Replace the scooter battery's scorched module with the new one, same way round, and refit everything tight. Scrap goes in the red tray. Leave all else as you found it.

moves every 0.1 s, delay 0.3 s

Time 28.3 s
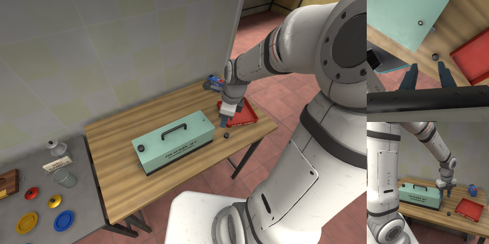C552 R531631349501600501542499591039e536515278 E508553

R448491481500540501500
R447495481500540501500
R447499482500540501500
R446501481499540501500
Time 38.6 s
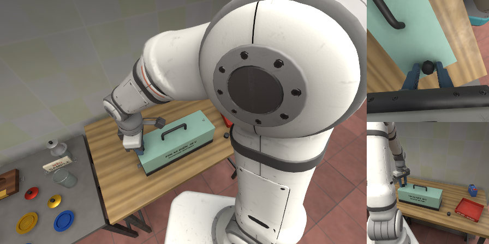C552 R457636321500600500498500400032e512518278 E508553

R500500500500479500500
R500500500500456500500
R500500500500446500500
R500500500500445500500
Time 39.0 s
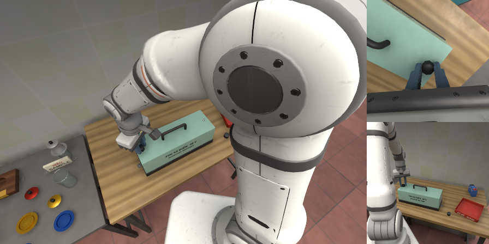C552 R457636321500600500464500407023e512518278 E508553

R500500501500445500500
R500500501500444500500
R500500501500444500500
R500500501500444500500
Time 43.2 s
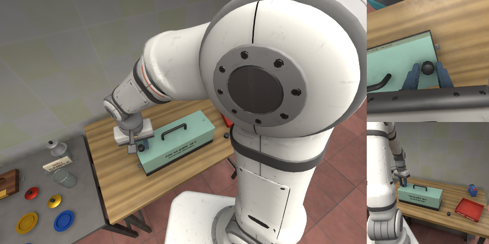C552 R457636321500600500402500478031e512518278 E508553

R500500500500555500500
R500500500500555500500
R500500500500555500500
R500500500500555501500
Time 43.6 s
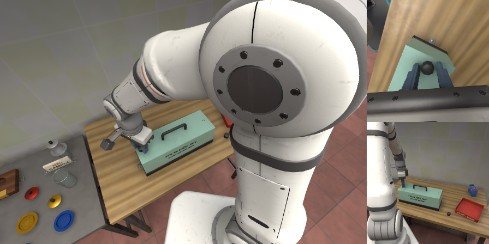C552 R457636321500600500418500557031e512518278 E508553

R500500500500556501500
R500499500500556500500
R500499500500555500500
R500500500500555500500
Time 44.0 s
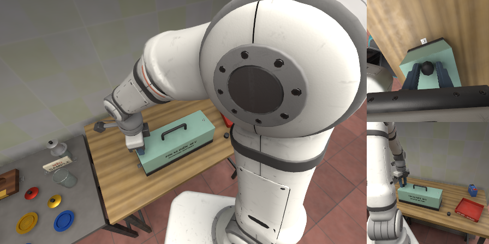C552 R457636321500600500486500599031e512518278 E508553

R500500500500555501500
R500500500500556501500
R500500500499556500500
R500500500499555500500
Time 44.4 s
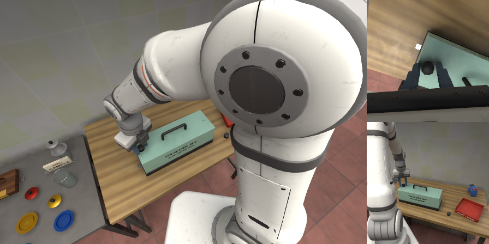C552 R457636321500600500563500577031e512518278 E508553

R500500500500555500500
R500499500500555501500
R500500500500555501500
R500500500500556500500
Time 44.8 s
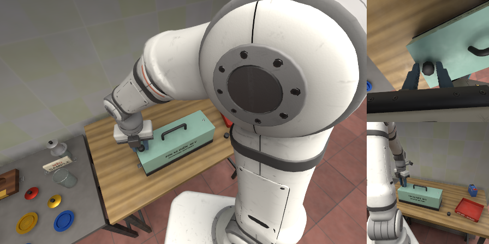C552 R457636321500600500600500506031e512518278 E508553

R500500500500556500500
R500500500500555500500
R500500500500555500500
R500499500500555500500
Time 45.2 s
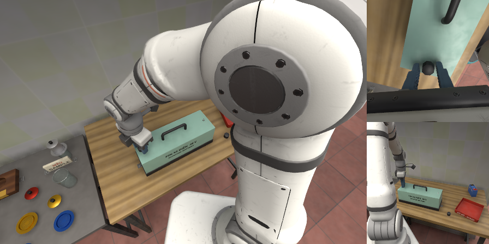C552 R457636321500600500572500430031e512518278 E508553

R500499500500555501500
R500500500500552501469
R500500500500533500500
R500500500500509500500
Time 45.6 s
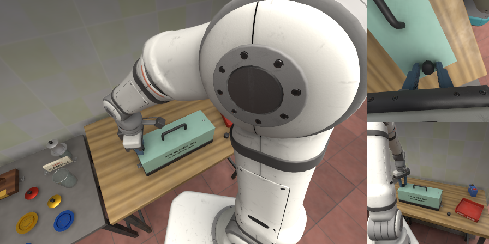C552 R457636322500600500498500400031e512518278 E508553

R500500500500480500500
R500500500500456500500
R500500500500446500500
R500500500501444500500
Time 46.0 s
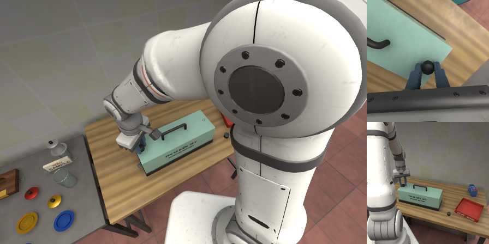C552 R457636321500600500471500404023e512518278 E508553

R500500501501444500500
R500500501501445500500
R500500501501445500500
R500500501501444500500
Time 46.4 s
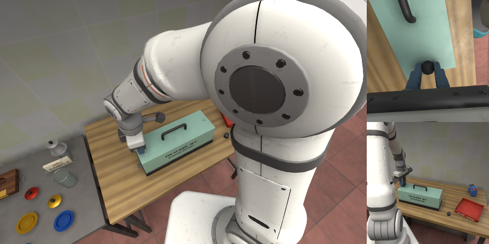C552 R457636321500600500541500409023e512518278 E508553

R500500501501444500500
R500500501501444500500
R500500501501444500500
R500500501501444500500
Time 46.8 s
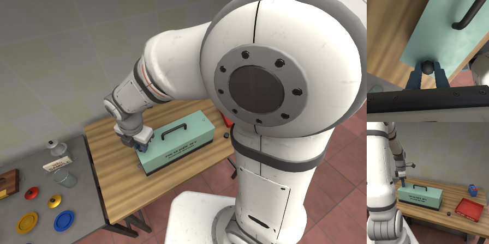C552 R457636321500600499595500469023e512518278 E508553

R499500501501445500500
R499500501501445501500
R499500501501444501500
R499500501501444500500
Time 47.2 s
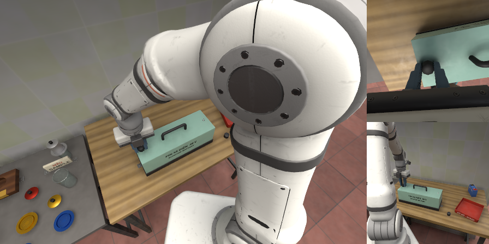C552 R457636321500600499587500549023e512518278 E508553

R499500501500444500500
R499500501500444500500
R499500500500445500500
R499500500500445500500
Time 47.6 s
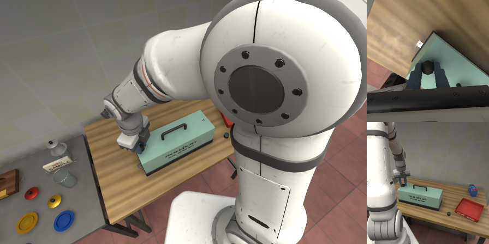C552 R457636321500600499513501599023e512518278 E508553

R499499500500444500500
R499499500500444500500
R499498500500444500500
R500498500500444500500
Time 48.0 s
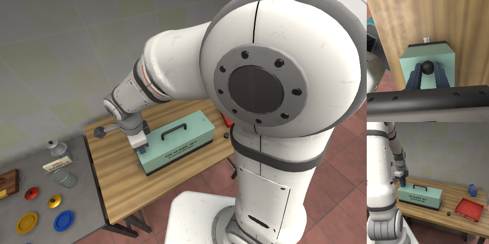C552 R457636321500600499444501583023e512518278 E508553

R500499500500445500500
R500499500500445500500
R500499500500444500500
R500499500500448500500
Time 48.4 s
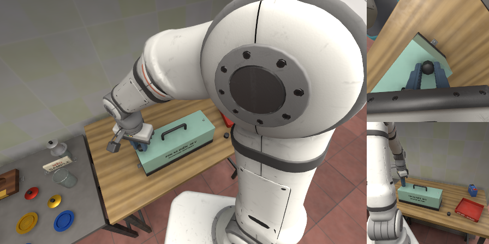C552 R457635322500600500401500515023e513518278 E508553

R500499500500468500500
R500499500500488500500
hold
hold
